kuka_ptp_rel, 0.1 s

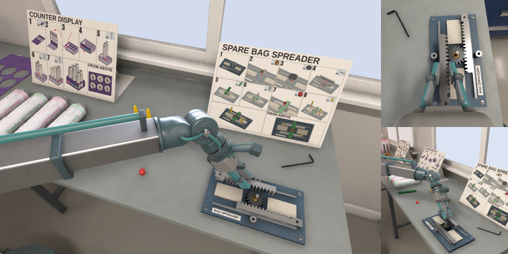R joints 55 87 171 166 -26 -56 -135, 506 -794 60, -1 -63 -78, -100 1 0, 21. Torso joints 591. Base. Camera 178 -721 617, 64 18 -75, 29 -96 2

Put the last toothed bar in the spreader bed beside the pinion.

PTP_REL {A1 0.03, A2 -0.23, A3 -0.3, A4 -0.3, A5 -0.05, A6 0.21, A7 0.09}
GRIP(9.9)
